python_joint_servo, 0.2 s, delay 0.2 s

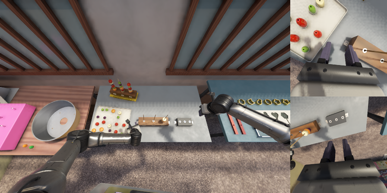R joints 69 66 -94 111 73 -71 48, 436 -354 318, 0 0 -100, 0 -100 0, 24. L joints 26 26 -92 99 -9 -89 -64, 342 119 104, 56 28 -78, 45 -90 0, 42. Torso joints 553. Base. Head 6 64. Camera 221 6 940, 43 4 -90, 10 -99 0
right.servo_j([1.204, 1.147, -1.646, 1.933, 1.273, -1.247, 0.841])
right.gripper.move(0.024)
left.servo_j([0.461, 0.458, -1.597, 1.721, -0.162, -1.552, -1.124])
left.gripper.move(0.042)
torso.move(0.553)
base.move(0.000, 0.000, 0.000)
head.move(0.101, 1.122)

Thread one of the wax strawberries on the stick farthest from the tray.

right.servo_j([1.205, 1.147, -1.646, 1.933, 1.273, -1.248, 0.840])
left.servo_j([0.430, 0.595, -1.532, 1.696, -0.135, -1.473, -1.038])
head.move(0.102, 1.122)
